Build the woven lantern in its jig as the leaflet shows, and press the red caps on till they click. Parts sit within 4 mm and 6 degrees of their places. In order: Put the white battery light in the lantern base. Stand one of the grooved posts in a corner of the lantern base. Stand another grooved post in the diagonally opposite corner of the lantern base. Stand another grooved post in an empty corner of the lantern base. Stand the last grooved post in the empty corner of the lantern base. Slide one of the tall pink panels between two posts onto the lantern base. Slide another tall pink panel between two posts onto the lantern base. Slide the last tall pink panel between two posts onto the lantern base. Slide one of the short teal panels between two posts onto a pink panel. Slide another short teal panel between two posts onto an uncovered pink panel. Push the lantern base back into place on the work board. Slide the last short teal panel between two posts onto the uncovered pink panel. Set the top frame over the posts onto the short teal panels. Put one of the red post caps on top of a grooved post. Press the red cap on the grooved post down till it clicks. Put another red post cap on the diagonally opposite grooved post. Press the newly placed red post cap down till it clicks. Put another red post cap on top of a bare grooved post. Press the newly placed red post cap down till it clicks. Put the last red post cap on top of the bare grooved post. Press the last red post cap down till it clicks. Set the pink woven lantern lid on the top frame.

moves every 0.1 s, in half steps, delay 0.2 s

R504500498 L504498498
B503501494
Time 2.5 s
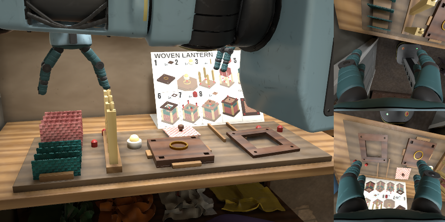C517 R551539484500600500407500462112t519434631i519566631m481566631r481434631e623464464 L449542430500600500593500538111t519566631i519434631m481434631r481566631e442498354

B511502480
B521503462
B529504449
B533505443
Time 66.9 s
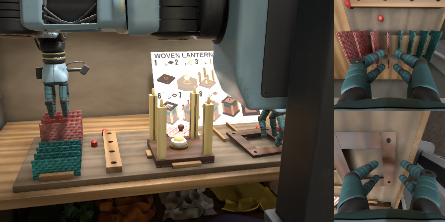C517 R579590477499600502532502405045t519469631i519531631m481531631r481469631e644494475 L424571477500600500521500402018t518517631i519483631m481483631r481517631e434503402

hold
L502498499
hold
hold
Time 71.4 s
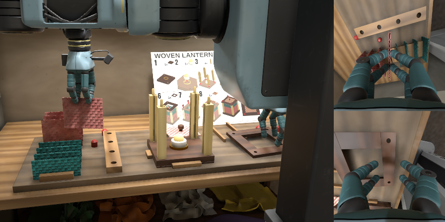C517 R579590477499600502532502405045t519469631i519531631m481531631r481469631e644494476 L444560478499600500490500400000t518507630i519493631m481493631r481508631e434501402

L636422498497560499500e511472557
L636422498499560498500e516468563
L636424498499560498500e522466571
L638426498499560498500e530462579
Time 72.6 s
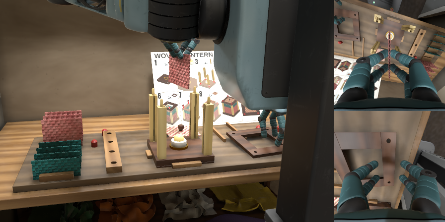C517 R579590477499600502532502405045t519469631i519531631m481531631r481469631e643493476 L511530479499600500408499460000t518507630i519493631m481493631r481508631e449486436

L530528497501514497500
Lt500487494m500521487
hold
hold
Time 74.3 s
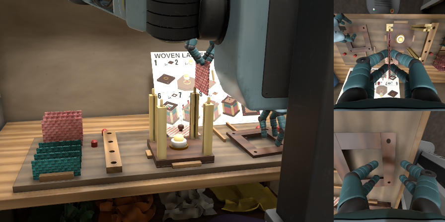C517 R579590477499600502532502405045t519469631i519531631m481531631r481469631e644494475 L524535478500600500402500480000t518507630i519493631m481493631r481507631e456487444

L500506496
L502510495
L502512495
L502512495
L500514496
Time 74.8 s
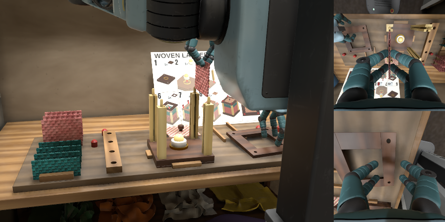C517 R579590477499600502532502405045t519469631i519531631m481531631r481469631e644494475 L524536478500600500402500480000t518507630i519493631m481493631r481507631e456487444

L500514496
L500514496
L501514497
L499514498
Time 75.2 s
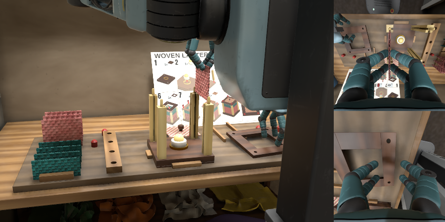C517 R579590477499600502532502405045t519469631i519531631m481531631r481469631e644494475 L524538478500600500402500480000t518507630i519493631m481493631r481507631e456489444

L499512498
L499508498
hold
hold
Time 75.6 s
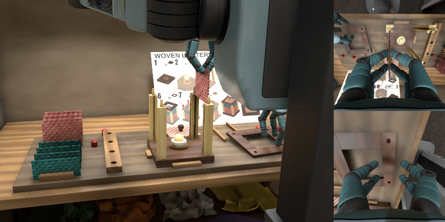C517 R579590477499600502532502405045t519469631i519531631m481531631r481469631e644494475 L524541478500600500402500480000t518507630i519493631m481493631r481507631e456490444

hold
L501516497
L499534498499498498500
L499554498
L499566498e496522502
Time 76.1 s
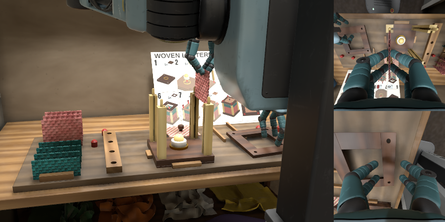C517 R579590477499600502532502405045t519469631i519531631m481531631r481469631e644494475 L524542478500600500402500480000t518507630i519493631m481493631r481507631e456490444

L499580498
L501588497
L501592497
L501592497
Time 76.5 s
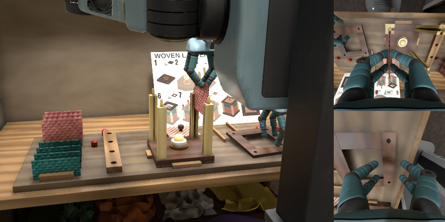C517 R579590477499600502532502405045t519469631i519531631m481531631r481469631e644493475 L524552478501600499402500479000t518507630i519493631m481493631r481507631e455494445

L498584496
L498572496
L498552496
L501534497
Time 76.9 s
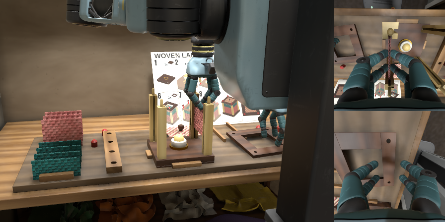C517 R579590477499600502532502405045t519469631i519531631m481531631r481469631e643493475 L524567478501600499402500479000t518507630i519493631m481493631r481507631e456501446

L501518497
hold
hold
hold
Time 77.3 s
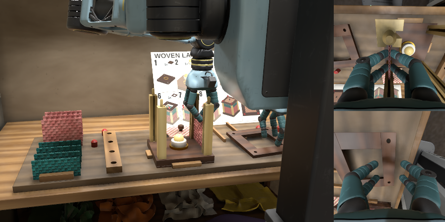C517 R579590477499600502532502405045t519469631i519531631m481531631r481469631e643493475 L524575478501600499402500479000t518507630i519493631m481493631r481507631e456504446

hold
Lt500494498i500511495m500512495r500488495
Lt500499500i500499500m500500501r500500501
Lt500502500i500498500m500498500r500502500
Lt500504500i500496500m500496500r500504500
Lt500507500i500494500m500493499r500507499
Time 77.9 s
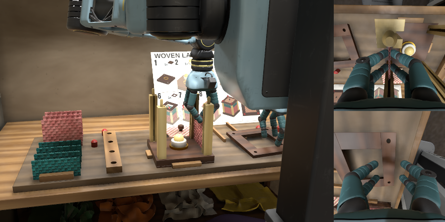C517 R579590477499600502532502405045t519469631i519531631m481531631r481469631e643493475 L524575478501600499402501479001t518508631i519491631m481492632r481509632e456504446

Lt500507500i500493500m500493499r500507499
Lt500504500i500495500m500495500r500504500
Li500498500
hold
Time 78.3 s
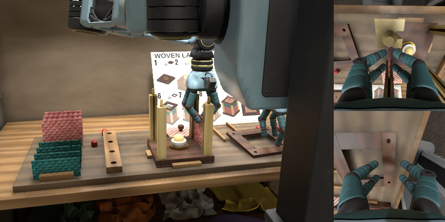C517 R579590477499600502532502405045t519469631i519531631m481531631r481469631e643493475 L524575478501600499402501479013t518515631i519485631m481486631r481515631e456504446

hold
hold
hold
L499478498
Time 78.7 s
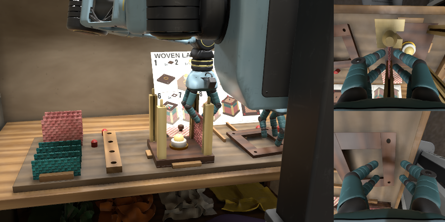C517 R579590477499600502532502405045t519469631i519531631m481531631r481469631e643493475 L524575478501600499402501479015t518516631i519484631m481484631r481515631e456504446

L495452498500498500500t500501500i500499500m500499500r500502500e494476496
L476420500500490500500e483462482
L453400502500480500500e465452463
L423396505498466501500t500501500i500499500
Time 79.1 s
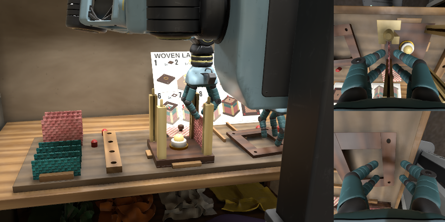C517 R579590477499600502532502405045t519469631i519531631m481531631r481469631e643493476 L523570478501600499402501478015t518516631i519484631m481484631r481516631e455503445

L398402508498456501500
L378424508498446501500
L366446510498442501500
L367468509499442503500
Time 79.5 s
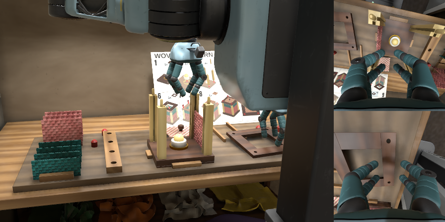C517 R579590477499600502532502405045t519469631i519531631m481531631r481469631e644494475 L510554479501600499408501460017t518517631i519483631m481483631r481517631e448496437

L376484509499446503500
L393496508499452503500
L401506506501454502500
L393518508501452502500e483506453
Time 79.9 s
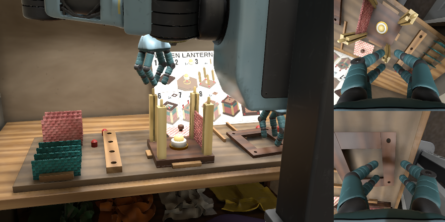C517 R579590477499600502532502405045t519469631i519531631m481531631r481469631e644494475 L489549481501600499426500433018t518517631i519483631m481483631r481517631e440496424

L379528510501446502500
L366536510499440503500
L359540510499438503500
L357542511501436502500
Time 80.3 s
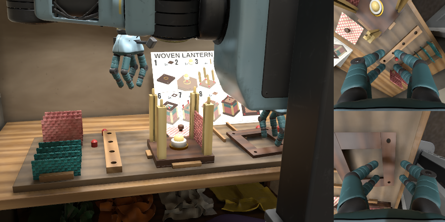C517 R579590477499600502532502405045t519469631i519531631m481531631r481469631e644494475 L471552483501600499448500415018t518517631i519483631m481483631r481517631e437497415

L357542509502436504500
L357542509502436504500
L358542509500438504500
L367542509499442503500
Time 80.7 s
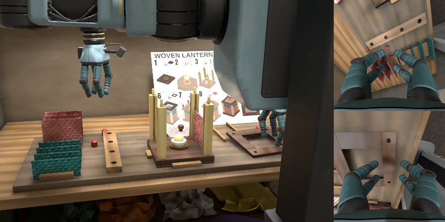C517 R579590477499600502532502405045t519469631i519531631m481531631r481469631e644494475 L447559485501600499481500402018t518517631i519483631m481483631r481517631e435500410

L385542509502448504500e505506524
L419544507502462504500e504506522
L453544502502478504500e504504518
L480532500
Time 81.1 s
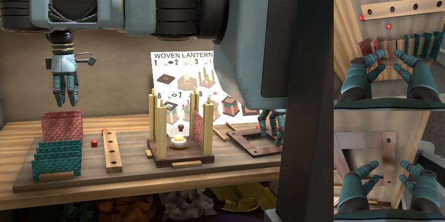C517 R579590477499600502532502405045t519469631i519531631m481531631r481469631e644493475 L426566487501600499514499401018t518517631i519483631m481483631r481517631e435502411

L493516499
hold
hold
hold
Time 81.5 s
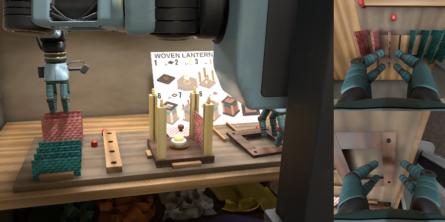C517 R579590477499600502532502405045t519469631i519531631m481531631r481469631e644493475 L421571487500600500520499402018t518517631i519483631m481483631r481517631e436502413

hold
hold
L504498498
L506498499
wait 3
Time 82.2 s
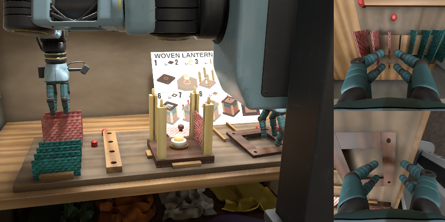C517 R579590477499600502532502405045t519469631i519531631m481531631r481469631e643493476 L422572487500600500520500402018t518517631i519483631m481483631r481517631e436502413

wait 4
L504516498
L504534498502498499500i500501500m500501500r500499500
L504546498t500496499i500507498m500507498r500493498
L501544497t500497500i500502500m500502500r500497500
